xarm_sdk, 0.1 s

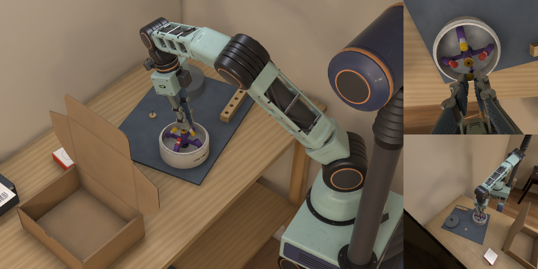R 495 -39 138, -26 -4 -97, 10 -100 1, 12. Base. Camera -252 1063 1418, 38 -60 -71, -85 -53 -1
arm.set_servo_cartesian([494.8, -39.1, 137.7, 179.4, 15.0, 5.3])
arm.set_gripper_position(74)
base.move(0.0, 0.0, 0.0)

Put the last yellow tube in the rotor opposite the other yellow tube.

arm.set_servo_cartesian([494.8, -39.1, 125.7, 179.8, 14.7, 5.3])
arm.set_gripper_position(57)
